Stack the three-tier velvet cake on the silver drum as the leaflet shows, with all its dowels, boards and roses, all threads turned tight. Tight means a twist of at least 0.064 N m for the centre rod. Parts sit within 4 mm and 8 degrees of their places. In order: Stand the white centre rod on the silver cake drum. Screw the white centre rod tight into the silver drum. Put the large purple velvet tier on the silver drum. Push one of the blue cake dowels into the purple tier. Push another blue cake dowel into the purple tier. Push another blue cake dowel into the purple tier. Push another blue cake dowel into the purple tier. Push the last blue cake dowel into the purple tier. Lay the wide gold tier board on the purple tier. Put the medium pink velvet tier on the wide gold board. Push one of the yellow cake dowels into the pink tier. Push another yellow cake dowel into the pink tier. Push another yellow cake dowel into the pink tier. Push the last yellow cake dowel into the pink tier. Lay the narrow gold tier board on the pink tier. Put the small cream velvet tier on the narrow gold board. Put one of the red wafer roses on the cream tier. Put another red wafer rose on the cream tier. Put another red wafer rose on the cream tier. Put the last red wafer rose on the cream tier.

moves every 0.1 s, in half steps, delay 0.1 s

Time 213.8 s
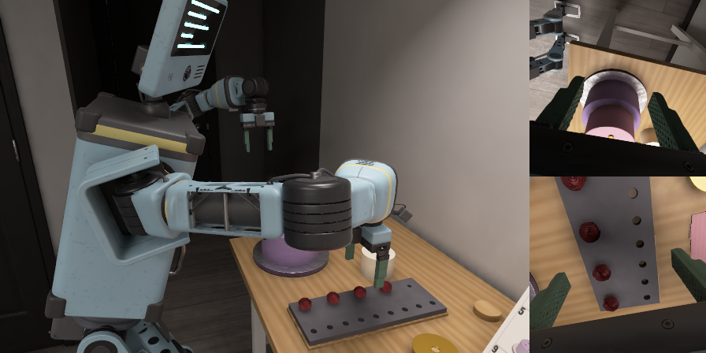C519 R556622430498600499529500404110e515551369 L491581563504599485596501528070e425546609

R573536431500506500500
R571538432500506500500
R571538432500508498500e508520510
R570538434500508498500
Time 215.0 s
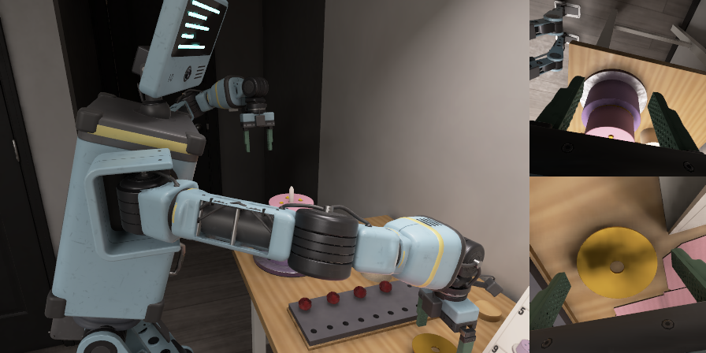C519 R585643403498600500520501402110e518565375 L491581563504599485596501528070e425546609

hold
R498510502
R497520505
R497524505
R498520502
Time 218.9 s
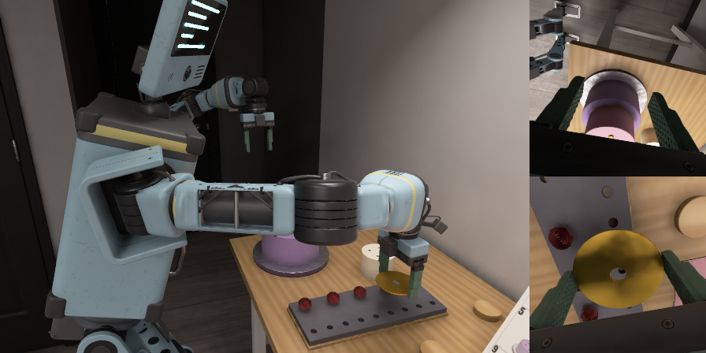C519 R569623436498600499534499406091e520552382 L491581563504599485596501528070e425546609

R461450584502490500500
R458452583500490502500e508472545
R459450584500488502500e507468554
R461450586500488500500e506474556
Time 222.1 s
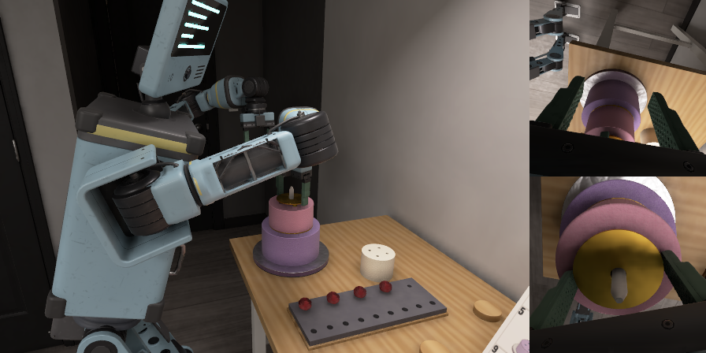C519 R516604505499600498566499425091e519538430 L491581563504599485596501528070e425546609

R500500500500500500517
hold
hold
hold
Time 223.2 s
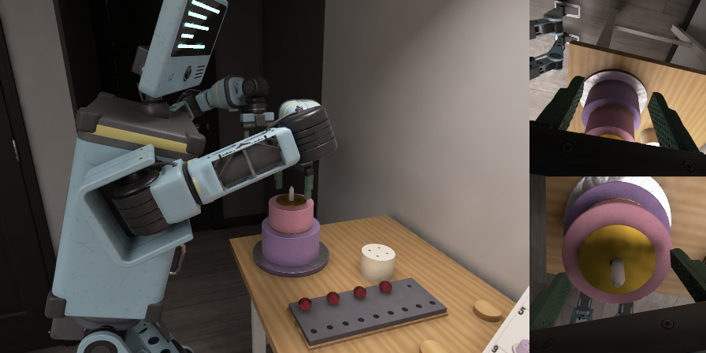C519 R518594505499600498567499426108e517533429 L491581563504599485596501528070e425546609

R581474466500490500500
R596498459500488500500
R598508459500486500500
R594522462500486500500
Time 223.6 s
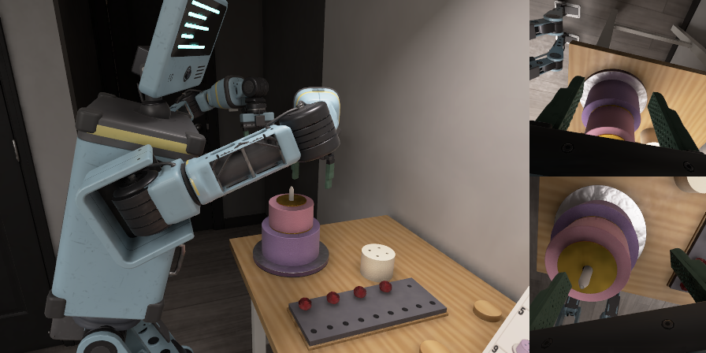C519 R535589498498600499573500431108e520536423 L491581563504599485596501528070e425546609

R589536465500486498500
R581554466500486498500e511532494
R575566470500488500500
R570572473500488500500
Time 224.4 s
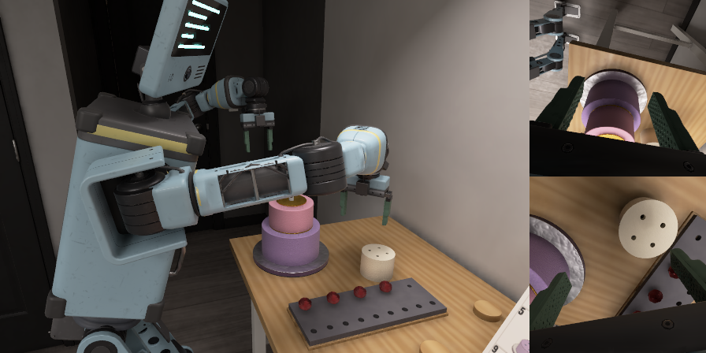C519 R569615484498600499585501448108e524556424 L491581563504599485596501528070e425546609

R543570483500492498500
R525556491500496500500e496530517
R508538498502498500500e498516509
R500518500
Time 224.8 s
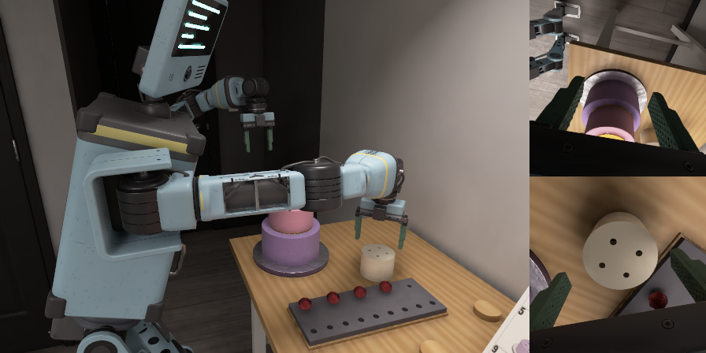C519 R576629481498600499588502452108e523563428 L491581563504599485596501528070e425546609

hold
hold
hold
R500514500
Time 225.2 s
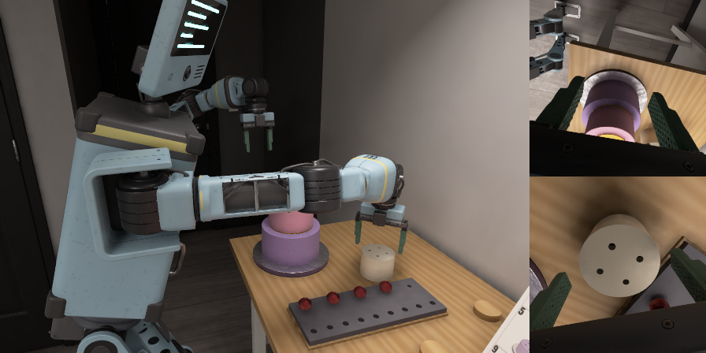C519 R576631481498600500588501452108e523563427 L491581563504599485596501528070e425546609

R500530500
R500544500
R500546500
R500542500
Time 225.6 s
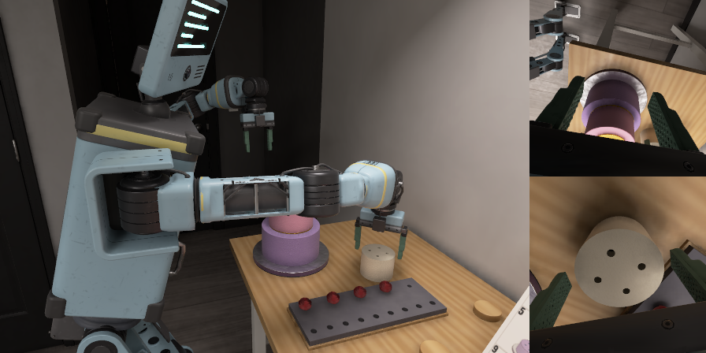C519 R576639480498600500588502452108e523569429 L491581563504599485596501528070e425546609

R500532500
R500516500
R500504500
R500500500
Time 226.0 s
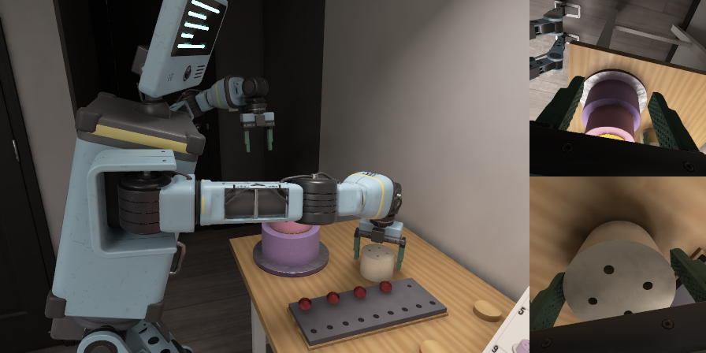C519 R576643480498600500588501452108e522571430 L491581563504599485596501528070e425546609

R500500500500500500497
R500500500
hold
R500500500500500500497
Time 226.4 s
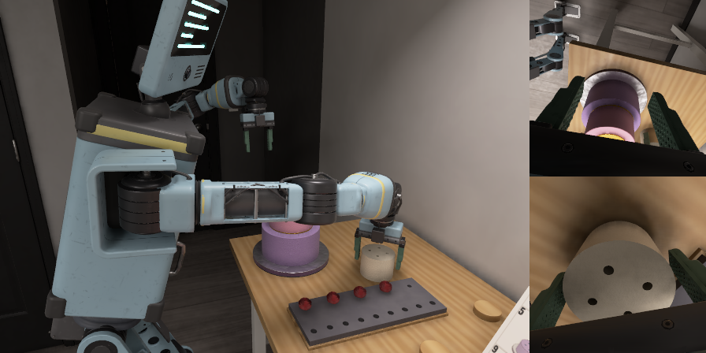C519 R576643481498600500588501452105e522571430 L491581563504599485596501528070e425546609

hold
R500500500500500500497
hold
R500500500500500500497
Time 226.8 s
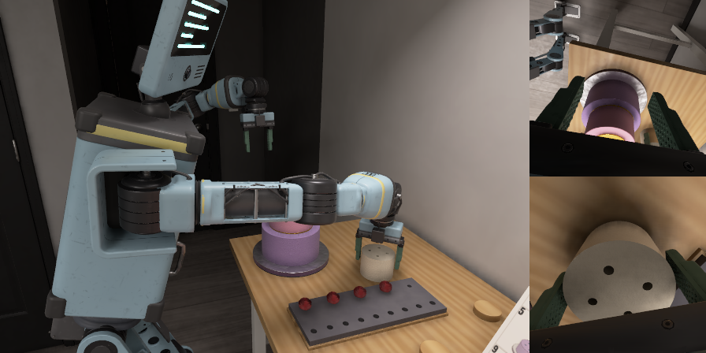C519 R576643481498600500588501452099e522571430 L491581563504599485596501528070e425546609

hold
R500500500500500500497
hold
R500500500500500500497
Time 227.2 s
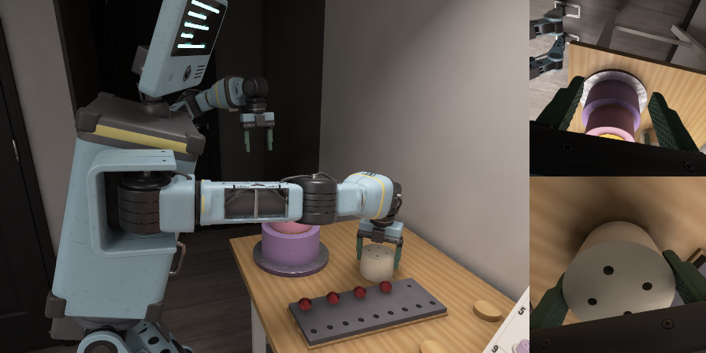C519 R576643481498600500588501452091e522571430 L491581563504599485596501528070e425546609

hold
hold
R500500500500500500497
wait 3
R498482500500500500497
R494460501
R481434508500502500500e508452478
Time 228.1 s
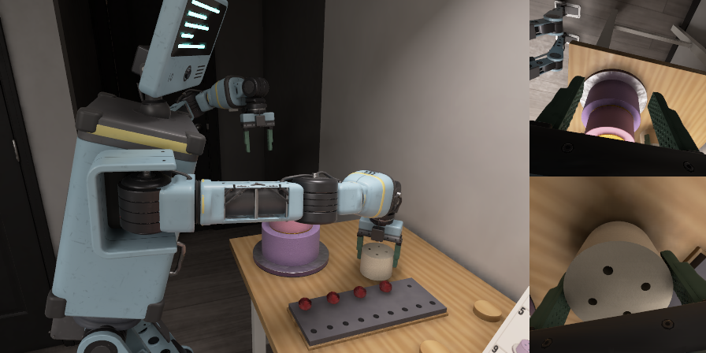C519 R576639481498600499588501452089e523569428 L491581563504599485596501528070e425546609

R466418515500504500500e509440474
R457408517e507438474
R451408519500504500500e504440479
R451402521500504500500
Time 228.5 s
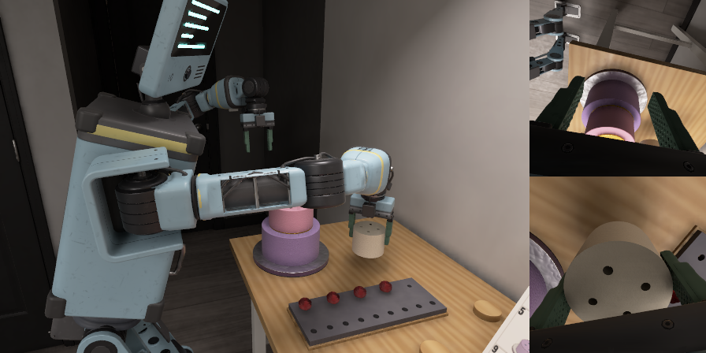C519 R566617485499600499586500450089e524555422 L491581563504599485596501528070e425546609

R451404521500504502500
R449404521500504502500
R449406521500504500500
R448408523500504500500e487446507
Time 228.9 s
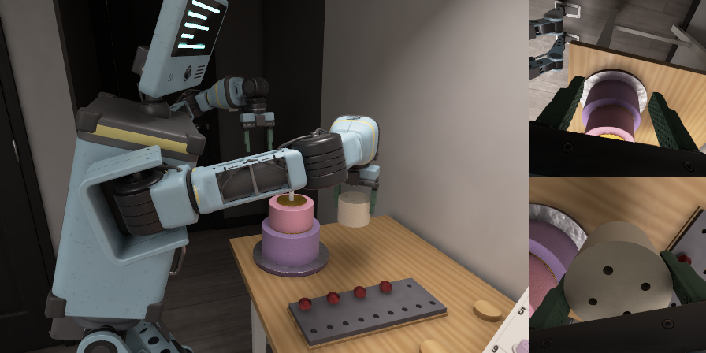C519 R555597489499600499585500447089e523544420 L491581563504599485596501528070e425546609

R442412525498504502500e482444510
R431426529498504502500e482452512
R417442534500504500500e484460512
R408464538500504500500e484468514
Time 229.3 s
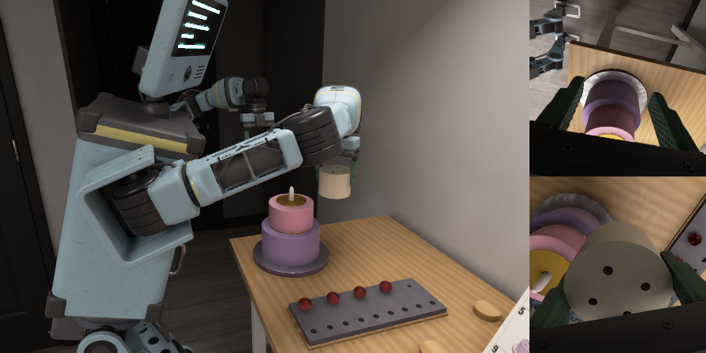C519 R538582496499600498583500444089e519533423 L491581563504599485596501528070e425546609

R404480541500504500500
R406494540500504500500
R416498536500504502500
R441506523
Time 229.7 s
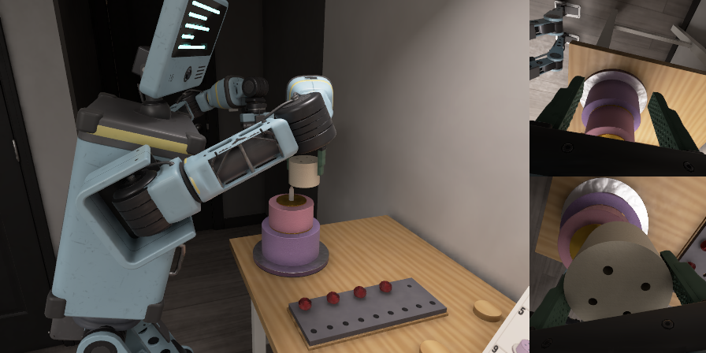C519 R521580504499600498581499442089e516529428 L491581563504599485596501528070e425546609

R468514513
R487510505
hold
R500500500
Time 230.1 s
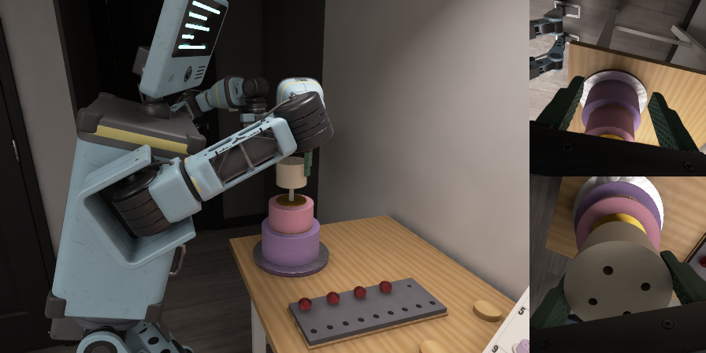C519 R516582505499600498581500442089e516529430 L491581563504599485596501528070e425546609

hold
R500502500
R500510500
R500520500e500500500
R500526500e502506502
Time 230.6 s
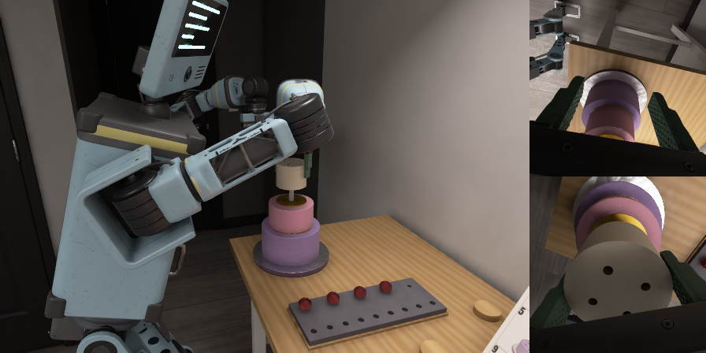C519 R516585505499600498581500442089e516530430 L491581563504599485596501528070e425546609

R500528500e503508497
R500536498e508518498
R500538500e506516501
R500534500e506516501
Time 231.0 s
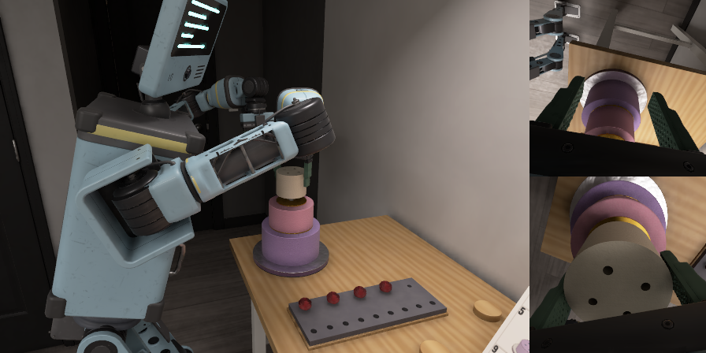C519 R516593505499600498581500442089e517533430 L491581563504599485596501528070e425546609

R500522500
R500512500
hold
hold
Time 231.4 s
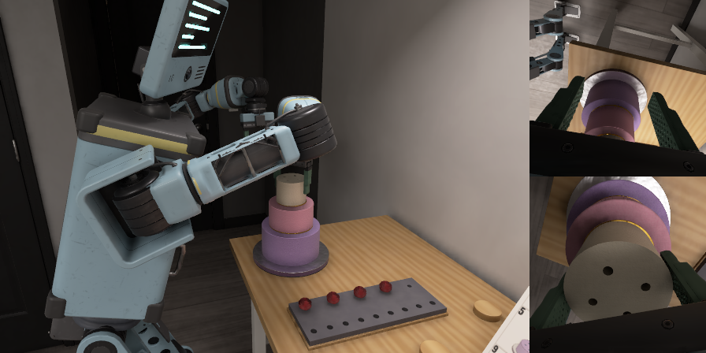C519 R516596505499600498581500442089e518535430 L491581563504599485596501528070e425546609

hold
R500502500500502500519
hold
hold
hold
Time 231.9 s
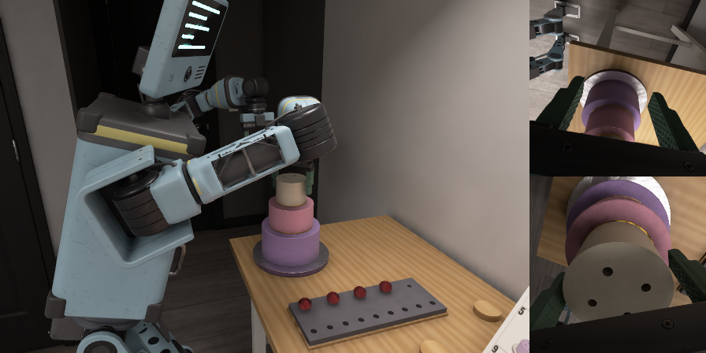C519 R516596505499600498581500441108e518535430 L491581563504599485596501528070e425546609

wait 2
R500484500
R502464498
R503438495
R505424487500498500497
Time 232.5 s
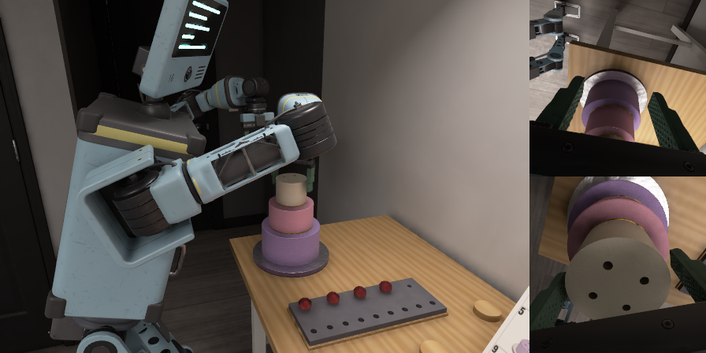C519 R516590505499600498581500441108e517532429 L491581563504599485596501528070e425546609

R514434458e495466456
R525452427500498500497e504476432
R532468411500496500500e506486415
R533484407500496500497
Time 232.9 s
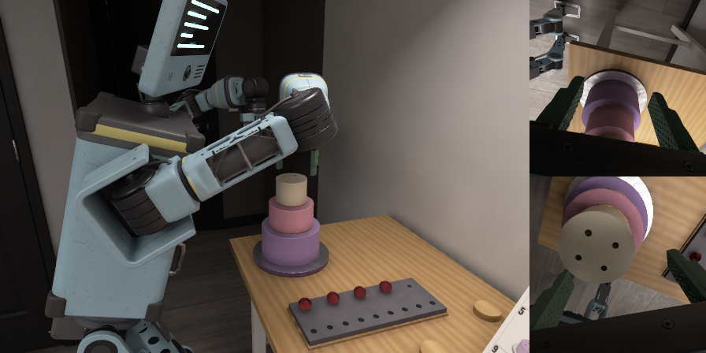C519 R520577494499600499582500443101e517527415 L491581563504599485596501528070e425546609

R531496407500496500500
R530520410498496500497
R530542418498496500500
R525562427500496500497e501530428
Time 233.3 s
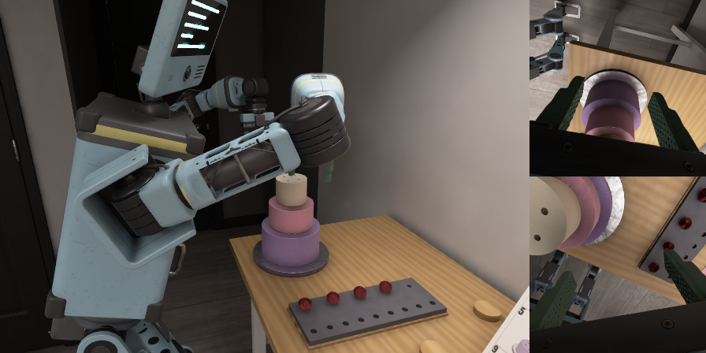C519 R527579473499600499584500445095e519531396 L491581563504599485596501528070e425546609

R522576438500496500500
R519582447498496500497
R518586451
R516588452500498500497
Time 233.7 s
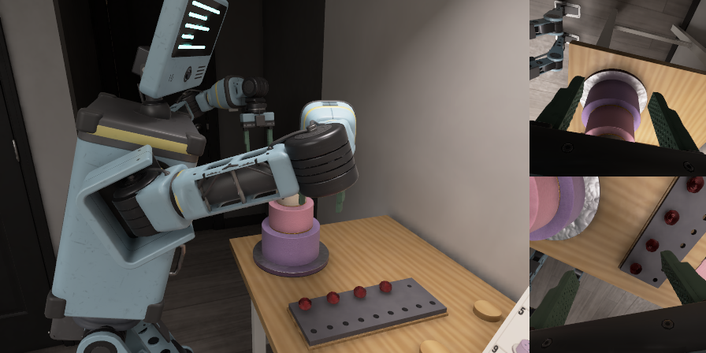C519 R532596460499600498585500448089e519541384 L491581563504599485596501528070e425546609

R516588452500496500500
R518588451500496500497e494540462
R516586452e492538465
R517584453500498500497e491538467
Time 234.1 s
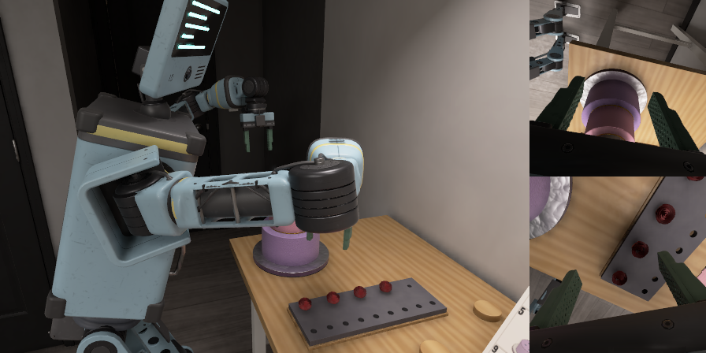C519 R535616449498600499586501450083e518550375 L491580563504599485596501528070e425546609

R514582460500496500500e492538473
R510570471500498498497e494530481
R504556483e501526494
R503536495500500500497e502516500
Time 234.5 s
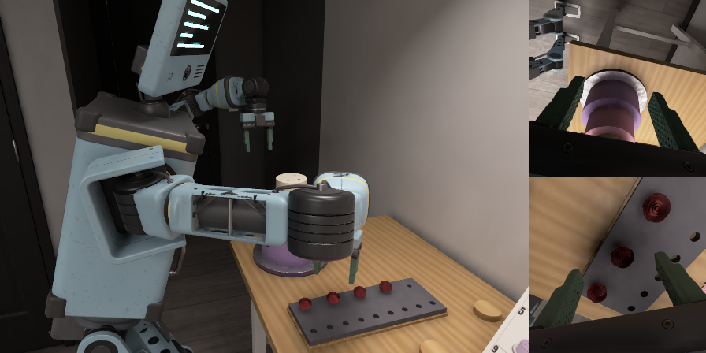C519 R537633441498600498587501451077e517557372 L491581563504599485596501528070e425546609

R500518500
R500502502502500500497
R500502500500500500500
R500500500500500500497
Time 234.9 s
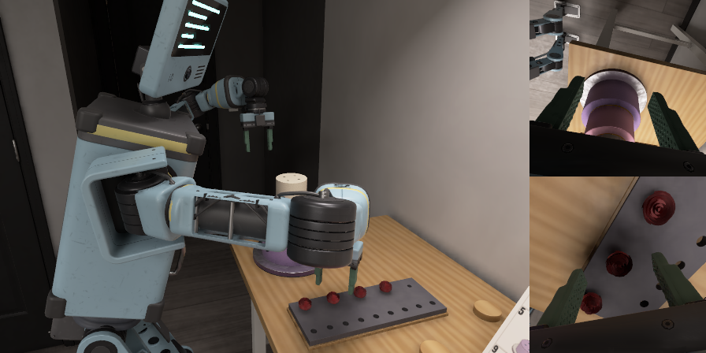C519 R538636441498600499587501451071e517559372 L491581563504599485596501528070e425546609

hold
R500500500500500500497
hold
R498508500500500500497
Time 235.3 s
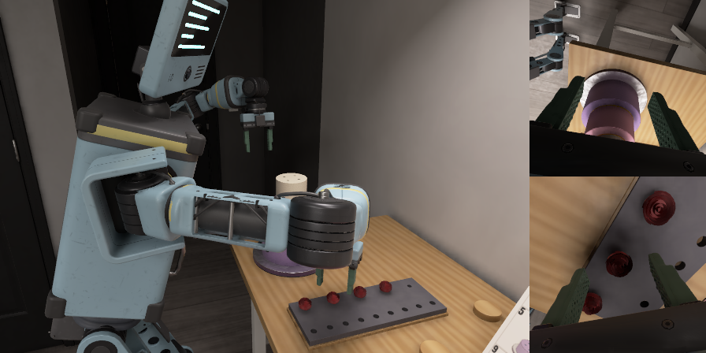C519 R538636441498600499587501451065e517559372 L491581563504599485596501528070e425546609

R498520500
R498530498500500500497
R500534498
R500528500500500500497
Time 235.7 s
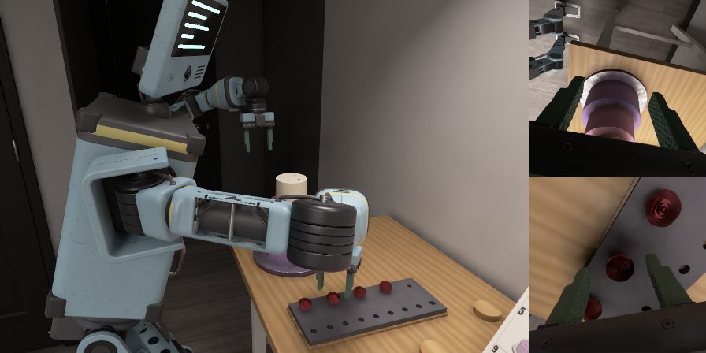C519 R537641441498600499587501451059e517562372 L491581563504599485596501528070e425546609

hold
R500502500500500500497
hold
R500500500500500500497
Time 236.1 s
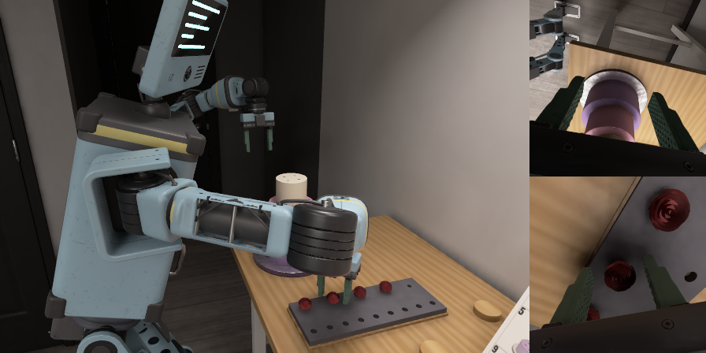C519 R537643441498600499587501451053e517562373 L491581563504599485596501528070e425546609

hold
R500500500500500500497
hold
R500500500500500500497
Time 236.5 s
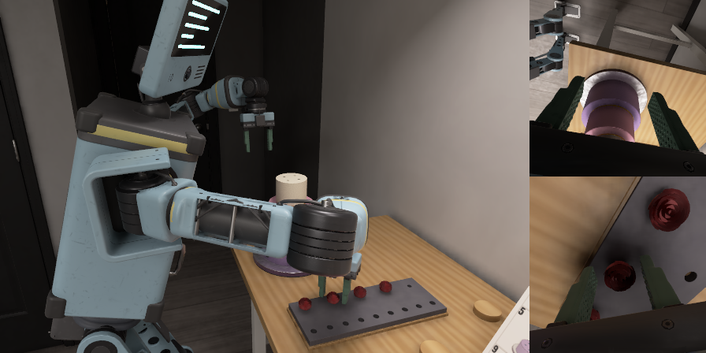C519 R537643441498600499587501451047e517562373 L491581563504599485596501528070e425546609

hold
R500500500500500500497
hold
R500500500500500500497
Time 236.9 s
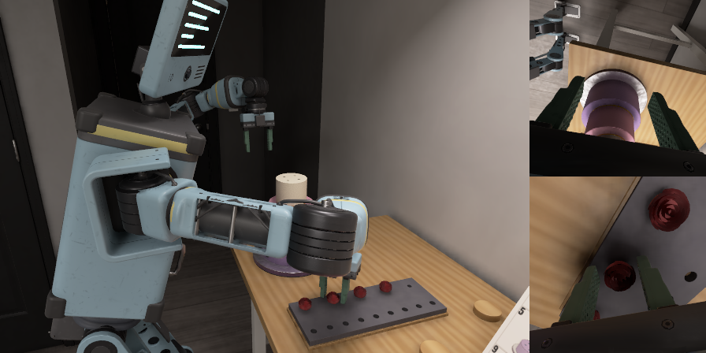C519 R537643441498600499587501451041e517562373 L491581563504599485596501528070e425546609

hold
R500500500500500500497
hold
R500500500500500500497
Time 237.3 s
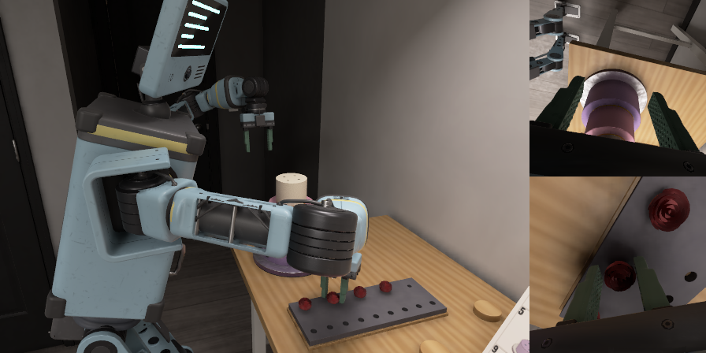C519 R537644441498600499587501451035e517562373 L491581563504599485596501528070e425546609

hold
R500500500500500500497
hold
R500500500500500500497
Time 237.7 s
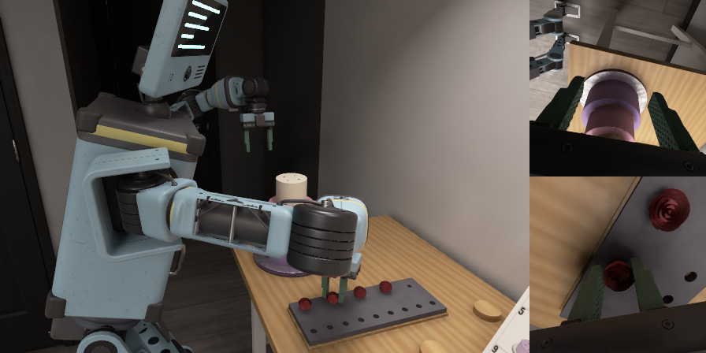C519 R537643441498600499587501451029e517562373 L491581563504599485596501528070e425546609

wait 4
R500482500
R500462502
R495440513e500468502
R485426528e502460510
